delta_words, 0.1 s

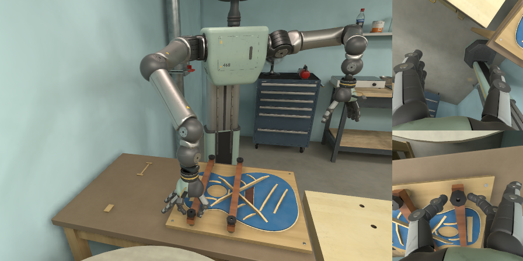R -34 592 623, 0 100 -1, -97 0 26, 39, tips 0 -29 145, 23 95 135, 0 27 147, -23 102 129. L 644 394 982, 0 100 1, -98 1 -17, 126, tips 0 76 145, 23 -74 147, 0 -74 147, -23 -74 147. Base. Camera 670, -1 41 91, 100 3 0

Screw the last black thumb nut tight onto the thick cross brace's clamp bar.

R right 0 ccw 20 open 1t500501500i500505496m500500500r500500500 L right 0 B500500500
